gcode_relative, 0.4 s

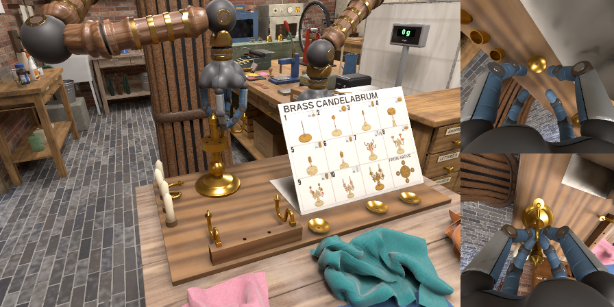R 497 -14 216, -1 -1 -100, 88 -48 -1, 6, tips 0 -13 176, 11 0 176, 3 13 177, -13 -4 176. L 482 303 100, 0 0 -100, 99 13 0, 64, tips 0 41 179, 42 0 179, 0 -42 179, -41 0 179. Base. Camera 1278 -248 515, -86 27 -44, 32 95 -4

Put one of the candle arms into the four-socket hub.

T1 G91 G1 X-0.1 Y1.7 Z0.0 A0.0 B0.0 C0.0 S0.0
T2 G91 G1 X0.0 Y0.0 Z0.0 A0.0 B0.0 C0.0 S63.7
